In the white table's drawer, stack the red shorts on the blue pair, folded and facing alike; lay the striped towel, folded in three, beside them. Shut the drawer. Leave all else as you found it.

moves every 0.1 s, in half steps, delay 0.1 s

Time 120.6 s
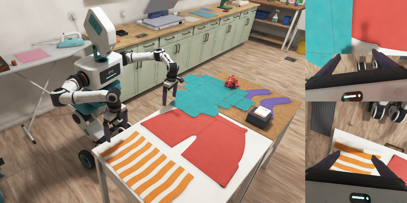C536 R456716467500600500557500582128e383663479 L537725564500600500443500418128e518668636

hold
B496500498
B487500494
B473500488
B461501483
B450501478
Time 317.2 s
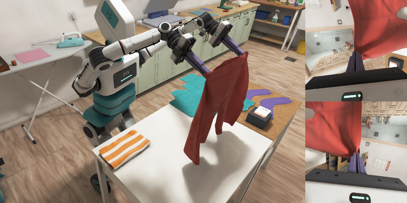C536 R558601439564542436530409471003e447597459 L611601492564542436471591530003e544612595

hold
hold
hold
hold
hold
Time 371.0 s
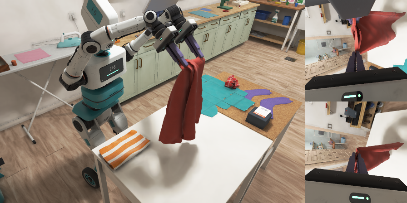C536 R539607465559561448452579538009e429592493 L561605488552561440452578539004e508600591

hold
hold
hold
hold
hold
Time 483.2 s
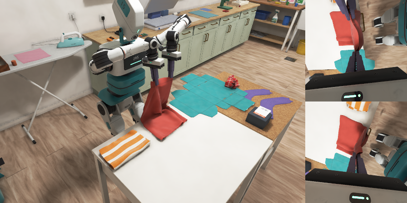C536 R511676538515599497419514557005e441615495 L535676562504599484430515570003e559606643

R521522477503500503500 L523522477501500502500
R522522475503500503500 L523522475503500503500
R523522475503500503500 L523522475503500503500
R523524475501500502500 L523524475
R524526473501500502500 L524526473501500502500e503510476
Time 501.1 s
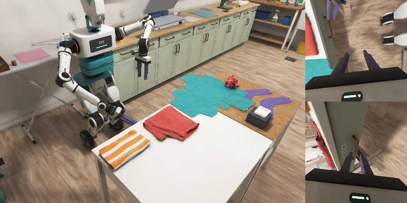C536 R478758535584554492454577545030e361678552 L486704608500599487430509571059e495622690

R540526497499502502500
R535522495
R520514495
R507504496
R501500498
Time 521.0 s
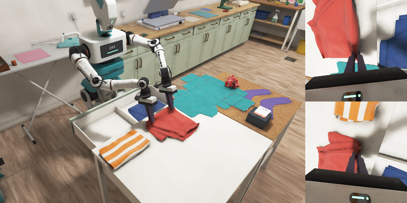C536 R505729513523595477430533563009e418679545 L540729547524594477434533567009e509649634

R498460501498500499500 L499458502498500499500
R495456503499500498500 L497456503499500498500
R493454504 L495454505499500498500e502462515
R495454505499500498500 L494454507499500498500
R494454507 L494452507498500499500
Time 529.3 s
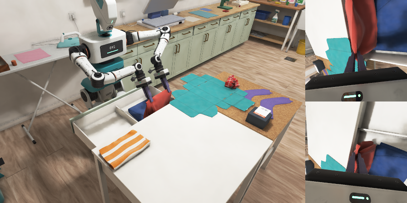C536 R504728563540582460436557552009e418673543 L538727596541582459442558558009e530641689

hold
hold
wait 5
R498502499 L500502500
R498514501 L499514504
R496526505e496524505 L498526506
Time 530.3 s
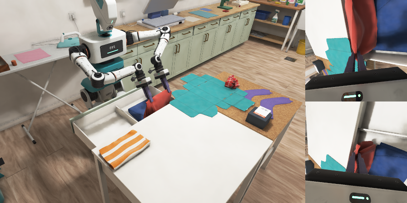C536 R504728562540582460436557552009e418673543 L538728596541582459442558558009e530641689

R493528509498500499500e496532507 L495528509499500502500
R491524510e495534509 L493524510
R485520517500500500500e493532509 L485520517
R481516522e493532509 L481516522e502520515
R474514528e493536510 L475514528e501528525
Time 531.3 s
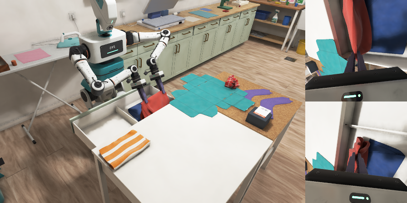C536 R493739574539583461435555553009e414691548 L528739608539583460441556559009e530650696

R474528528505500505500e491532516 L473528530505500505500
R474530528505500505500e489532518 L474528528505500505500
R474530528505500505500e489530518 L474530528507500506500e500522508
R474530528505500505500e489528518 L475530528507500506500e498530514
R474532528506500508500e489526516 L475530528507500506500
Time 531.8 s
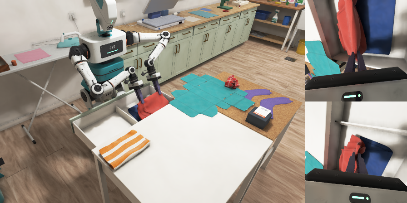C536 R486746582535587464433550555009e411700553 L520746616535587465438549562009e530654698

R474530528508500508500e490524514 L474530528506500508500
R474530528508500508500e490522514 L474530528508500508500
R475530528508500508500e488520513 L475530528508500508500
R477530525508500508500e488518513 L476530527508500508500
R477530525510500509500 L477530525508500508500
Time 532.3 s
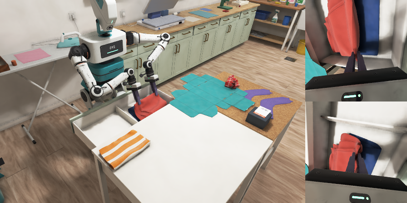C536 R479755590528591471430541558009e408706557 L514755624528591471435541565009e530658700

R477528523510500509500 L477528523510500509500e499516502
R479528523509500511500 L477528523511500511500e496526505
R480528521511500511500 L480528521511500511500
R480526521511500511500 L482526520509500511500
R483524518510500509500 L483524518509500511500
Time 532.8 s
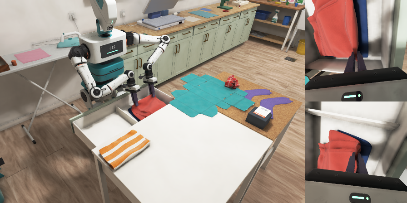C536 R474762596520596480426528562009e406711560 L508763630520596480432528568009e530663700

R485522517510500509500 L483522518510500509500
R491514510 L490514512507500506500
hold
hold
hold
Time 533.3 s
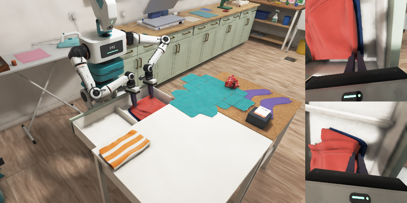C536 R471766599515598485425521563009e405712561 L505766633515598485431521569009e530664699

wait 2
R498504501501500502500 L497504503501500502500
R495508503503498505518 L495510505505500504518
R497508503505498505500 L497508503505500504500
R499504502505500504500 L499504502505500504500
R499502502503500503500
R501502498503500503500 L501500498503500503500
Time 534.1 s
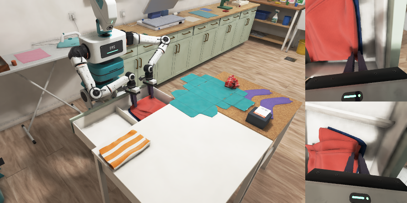C536 R471767600512598488424517563025e405712561 L505767634512599488430517570023e530664698

R500500500503500503500 L499498498503500505500
R498500501503500505500 L498500499503500505500
R492498506506500508500 L494500507507500506500
R489498511508500508500 L489500511508500508500
R485500517510500509500 L486500515510500509500
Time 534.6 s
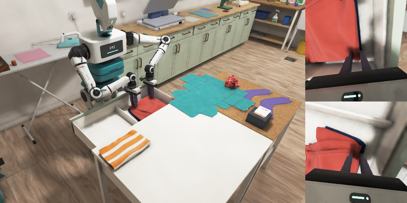C536 R470767600508599491424512564027e405712561 L504767634508599492430512570027e530663697

R483500518510500509500 L483500518510500509500
R483500516508500508500 L483498518508500508500
R484498514506500508500 L483496516506500508500
R489488509505496504500 L489488511505500505500
R496476505505492497500 L496478505
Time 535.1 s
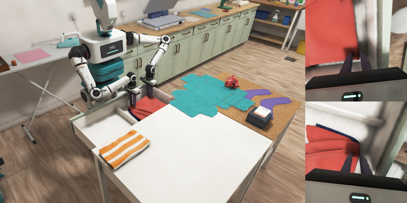C536 R466767604500600499423501564027e405713563 L500767638500600499429501571027e530663697

R503458497504490493500 L502458499499500498500e500472506
R507442491505488489500 L508442492495500495500e499468512
R513430485504488485500 L513430485492500492500
R519424476500490484500 L517424476490500491500
R520420466498492485500 L520420466491500489500
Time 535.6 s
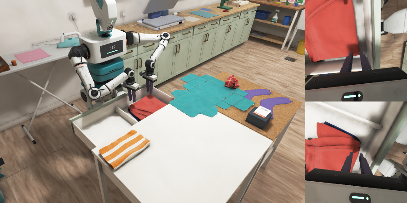C536 R467754603508600504418505557027e404710557 L501754637503600496429505571027e530656701

R518420457499494487500 L520422458493500490500
R514424450499496489500 L515424448494500492500
R509428444496498491500e496460462 L508428442493500494500e502462463
R503434438494504492500e493444450 L503434438493500494500e503460453
R498440433491508495500e489432443 L497440435494500492500
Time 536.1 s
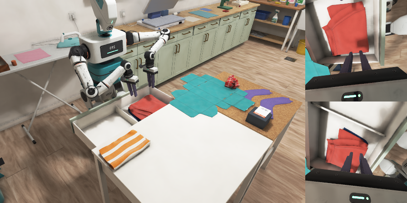C536 R471733591520598503416516552027e404701548 L505733625511599488430516570027e530647697

R493448429490510497500e485428444 L491448429495500495500
R489454428492512500500e477428448 L487454428497500497500
R486460432491512502500e475436456 L486460432497500497500
R486466438491510502500e475442464 L488466439497500497500
R489474449496510501500e476460475 L489474449
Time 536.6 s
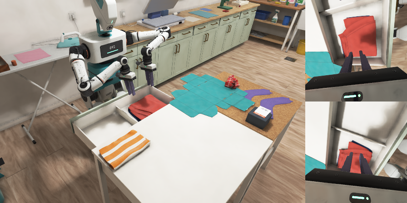C536 R468719572523597492422523558027e399682534 L502719606516597485431522569027e529639680

R490480460498510501500 L490480460
R494490478 L494490478498502499500
hold
L500500500
hold
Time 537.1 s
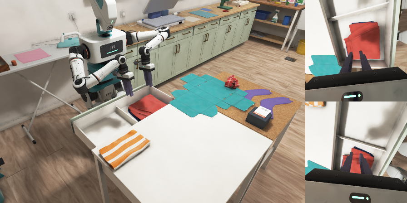C536 R466715564521597489425524562027e395677531 L500715598517597484432524569027e527637672

hold
hold
R499500502
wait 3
B499500498
B498500493
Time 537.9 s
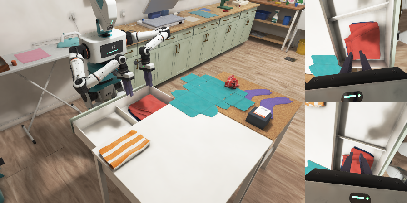C536 R466715564521597488425524562027e395677531 L500715598517597483432524569027e527637672

B497500486
B496500479
B494500471
B493500464
R498500499 L498500499 B491500457
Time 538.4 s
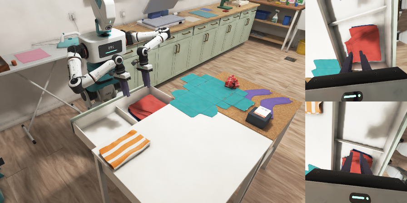C536 R459715561520597487429524567027e386677533 L495715593516597482436524573027e527637666

R498502499500502500500 B490501451
B489501445
B488501439
L499500498 B487501434
B486501430
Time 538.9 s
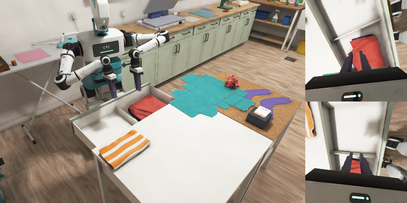C536 R436715557517597483444524580027e359677542 L478715581512597480452524584027e523637645

B485501427
B485501424
B484501421
R498500499 B484501418
B483501417
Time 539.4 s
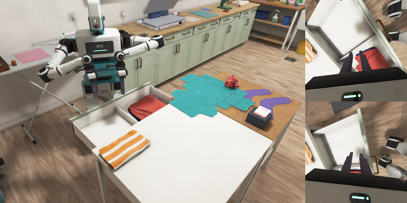C536 R403715557512597479469524592027e325677565 L449715568506597477477523594027e511637618

B483501417
B484501417
B484501418
B484501420
B484502422
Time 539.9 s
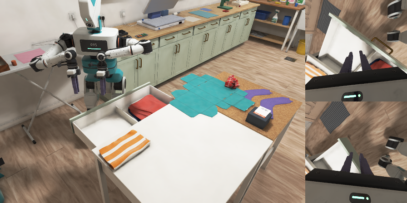C536 R367715569505597476499524597027e296677601 L415715565498597477508523597027e489637593

B485502424
B486501427
B486500432
R500500500 B487500437
B488501442
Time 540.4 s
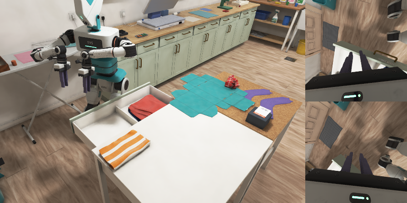C536 R340715589498597476526524594027e281677640 L385715572492597478535524591027e464637578

R502500499 B490501447
L502500499 B491501453
B492500460
B493500467
B495500474
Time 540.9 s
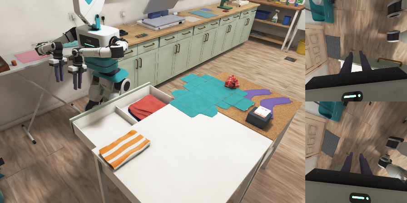C536 R326715606494597477544524587027e277677667 L366715581488597480552524582027e445637571

R501500498 B496500481
B498500489
L502500501 B500500496
B507500498
R501500498 B519500495
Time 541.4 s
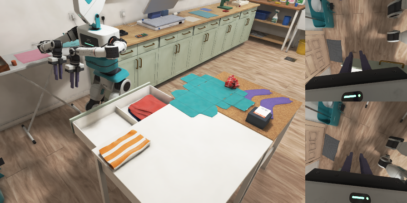C536 R322715612492597477549524584027e277677676 L361715585486597480557524579027e439637570

B532500490
B543499487
B551499485
B558499483
B562499481
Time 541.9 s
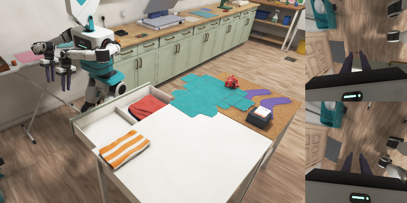C536 R308715600491597478552524582027e266677666 L346715571486597481559524577027e424637554

B563499480
B562499481
B558499483
B552499485
B543499487
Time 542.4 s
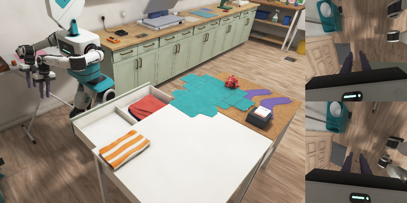C536 R282715579490597478558524578027e245677648 L318715548484597482565524572027e394637525

B533500490
B521500493
B509500497
B502500503
B501500509
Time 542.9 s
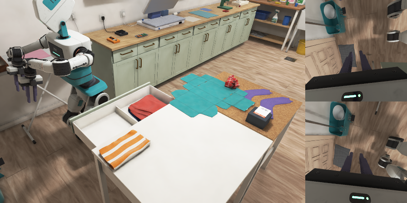C536 R269715570489597479560523576027e234677640 L304715537484597483567523570027e379637512

B502500516
B504500524
R502500501500498500500 L501500498 B506500531
L502500499 B507500537
R501500498 B508500543
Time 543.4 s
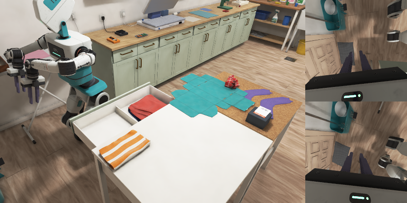C536 R274715563491597478554524581027e233677630 L311715533485597481562524575027e388637513

L500500500500498500500 B508501549
L500500500 B509501555
B510501560
B511500565
B512500570
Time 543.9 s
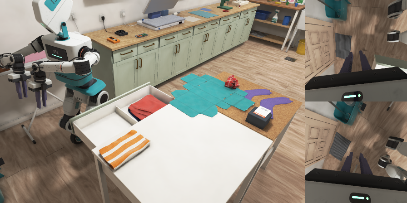C536 R287715545495597477537524590027e234677603 L329715522489597479545524586027e408637518

L502500501 B512501574
R502500499 B513501576
B513501579
B513501581
B514501582
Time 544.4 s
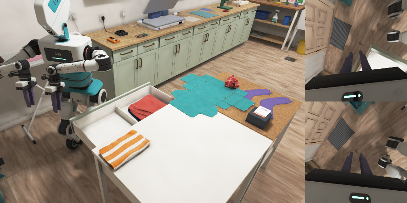C536 R312715523502597476511523597027e245677564 L358715513495597477520524595027e436637531

B514501583
B514501584
B514501584
B514501582
B513501581
